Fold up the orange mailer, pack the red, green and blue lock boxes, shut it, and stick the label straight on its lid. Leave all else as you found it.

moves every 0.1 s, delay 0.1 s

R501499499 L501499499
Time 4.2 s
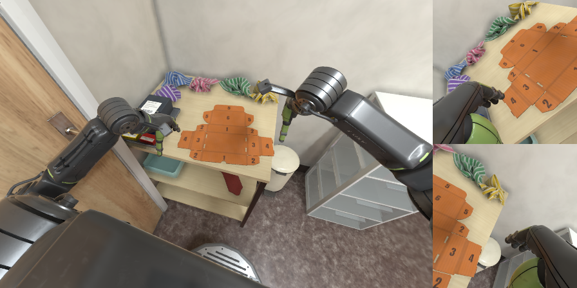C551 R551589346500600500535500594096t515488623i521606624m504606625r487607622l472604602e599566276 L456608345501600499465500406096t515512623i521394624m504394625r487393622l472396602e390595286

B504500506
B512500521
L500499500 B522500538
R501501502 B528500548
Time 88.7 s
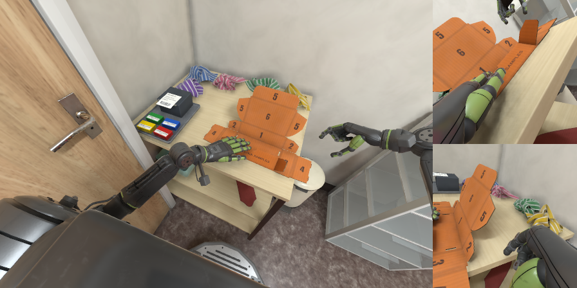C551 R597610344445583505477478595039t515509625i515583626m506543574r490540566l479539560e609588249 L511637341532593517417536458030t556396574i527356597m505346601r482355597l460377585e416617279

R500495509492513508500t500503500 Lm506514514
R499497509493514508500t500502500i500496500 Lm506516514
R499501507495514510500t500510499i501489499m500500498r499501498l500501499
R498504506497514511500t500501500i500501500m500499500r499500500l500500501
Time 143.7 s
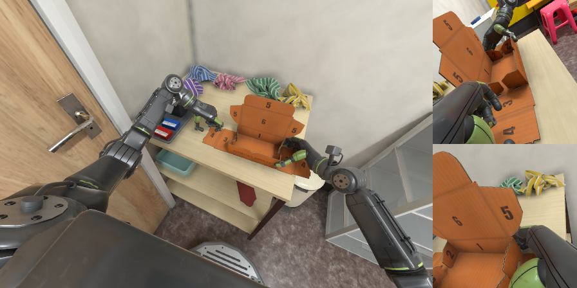C551 R555620343420550533538500592096t515480618i521607622m504605626r488611619l472607600e598608230 L492622366512599490405514527028t516483607i516423608m506457575r490460566l479461560e430595317

L497513499507509500500
L496515500504504500500
L497510500
hold
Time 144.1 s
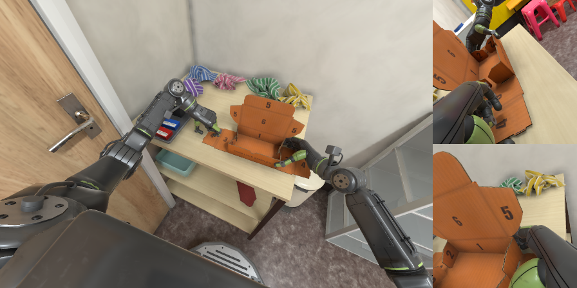C551 R555620343420550533538500592096t515480618i521607622m504605626r488611619l472607600e599608230 L490628367511599496408512537028t516483607i516423608m506457575r490460566l479461560e429596317

L500499499500500500500
hold
L500499499
L500501499
L500503499
L500504499
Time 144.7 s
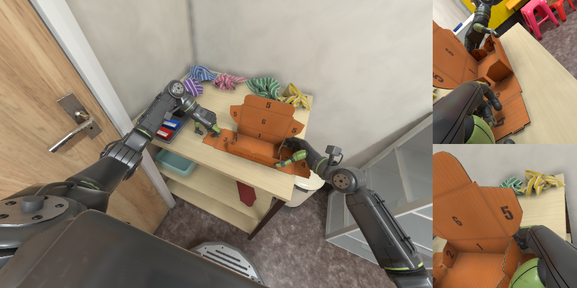C551 R555620343420550533538500592096t515480618i521607622m504605626r488611619l472607600e599608230 L490629367511599496408512537028t516483607i516423608m506457575r490460566l479461560e429596317

L500504499
L500504499
R500499499500500500500 L500499499
hold
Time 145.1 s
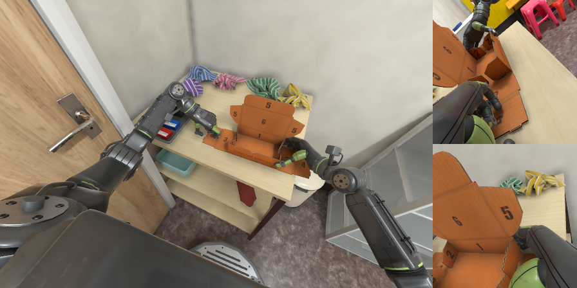C551 R555620343420550533538500592096t515480618i521607622m504605626r488611619l472607600e599608230 L490630367511599496408512537028t516483606i516423608m506457575r490460566l479461560e430596317

hold
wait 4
L501499499t501500500
L503499498
L505499497
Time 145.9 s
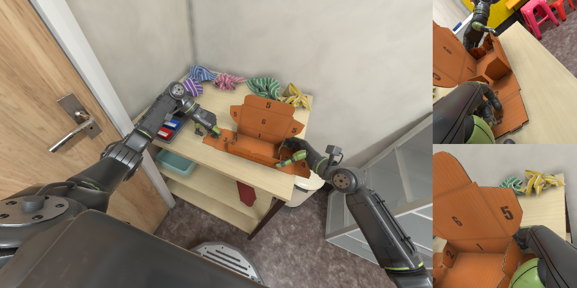C551 R555620343420550533538500592096t515480618i521607622m504605626r488611619l472607600e599608230 L491630367511599496408512537028t516483607i516423608m506457575r490460566l479461560e430596316

L505499497
L505499497
L505499497
L504499497t499500500
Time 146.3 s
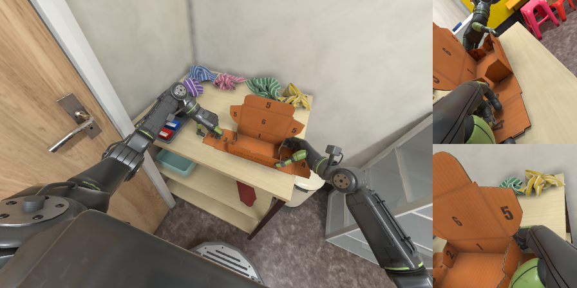C551 R555620343420550533538500592096t515480618i521607622m504605626r488611619l472607600e599608230 L493630366511599496408512537028t517483607i516423608m506457575r490460566l479461560e431597316

L504499497
L505499497
R500499499 L500499499
Rt499505502
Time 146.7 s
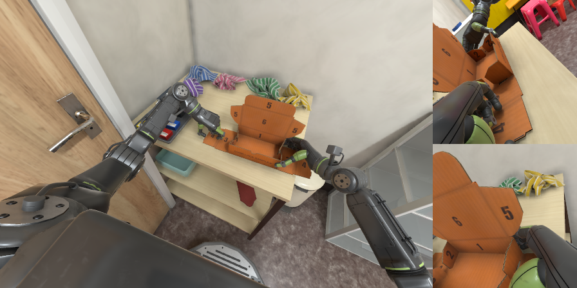C551 R556620343420550533538500592096t514480618i521607622m504605626r488611619l472607600e599607230 L494630365511599496408512537030t516485607i516423608m506457575r490460566l479461560e431597316

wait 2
Lt500499500
hold
Rm500487501
R499501500t498506502i500496501 L502499499t500499499
R499503500t498507502m500486501 L504499498
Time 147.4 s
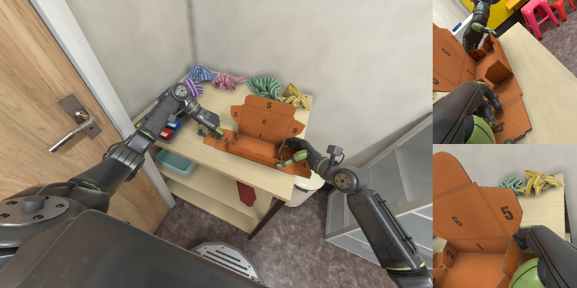C551 R556620343420550533538500592096t514480619i521607622m504605626r488611619l472607600e599607230 L494630365511599496408512537029t516483607i516423608m506457575r490460566l479461560e431597316

R499503499 L505494497
L506487497t500498499
L507483497
L508484495
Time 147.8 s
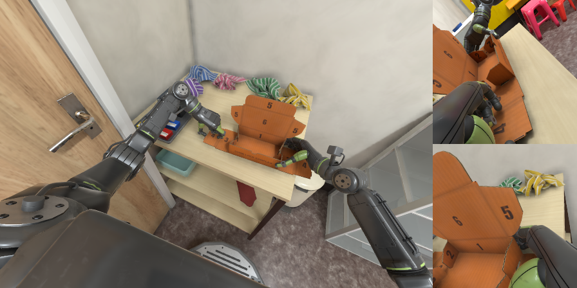C551 R556620343420550533538500593096t515480619i521606622m504605626r488611619l472607600e599607230 L495627365511599496408512537030t516485607i516423608m506457575r490460566l479461560e432596317

L512494494498501496500t500496498
L517506493496501492500t500498499i500502500
L519511492496500491500t499497499m500500499r500500499
R492503500t502512503i500499500m500492500 L519508492497500491500t499493499i501504499m500500497r500500498l500499498
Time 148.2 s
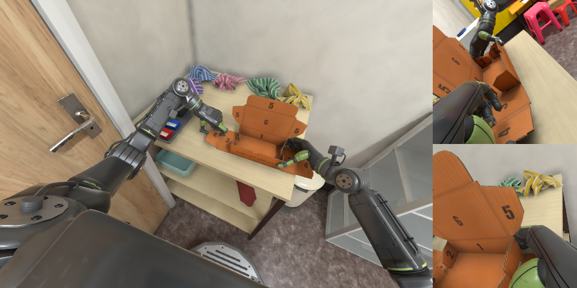C551 R558620343420550534539500592096t513481619i520608621m503605625r488611619l472607600e600607230 L498625364517598493409519536033t518488608i516424608m506457575r490460566l479461560e433598316

L517502492497500491500t498491498r500500497l500500498
L516497493497500490500t497488496i500503499m500500497r500500497l500500497
L515492493496501489500m500500497r500500497
L516487492495501487500t497485495i500502499m500500497r500500497l500500498
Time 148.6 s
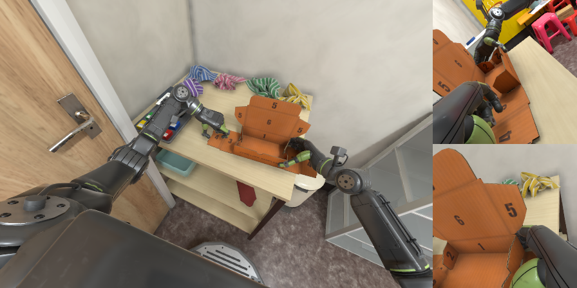C551 R559620343421550534539499592096t511485620i519613619m503609624r488611619l472608600e600606229 L501626363527595489411530535036t519493611i517428606m506456571r490460563l479461557e434599315

L517484492495500486500t497484495m500500497r500500497l500499498
L519484491495500487500t497486495i500499500m500500497r500499498
L522487490496501488500t497487496l500499499
L523493490496501489500t498490498i500500501m500499500r500499500
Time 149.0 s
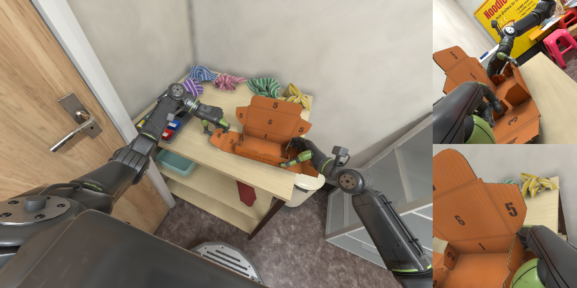C551 R557620343420550533538500593096t515486620i519613619m503609624r487612619l473607600e599607230 L506618361542589483418546534026t517484607i517428606m506456567r490460560l479460554e437601315

Rt497507502m500489502 L513488495497499492500t500495499i500503500m500500501
Rt495508502i500494503 L512487494498499494500t500501500i500500501m500500503r500500502l501500502
L511489493t500501500i500501500m500501507r500501506l500501505
L509493495t500498500i500503500m500500504r500500503l500501503
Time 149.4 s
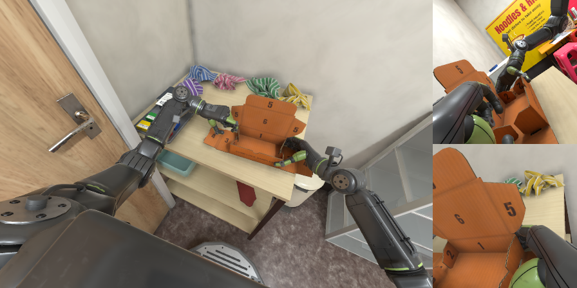C551 R555620343420550534538499592096t515485621i520614619m504609624r488611619l473607600e598608230 L512613358551583479423555531021t516479606i517429607m506456569r490459561l479460555e439603313

L499493500501500503500t500498500i500502500m500500502r500500502
Rt495508501 L486489505502500507500t500501500i499497500m500500501r500500501l500500501
L472485511504500509500t500505501i499493501
Rr501499500 L461485515504500510500t500505501i499493501m500500502r500500502
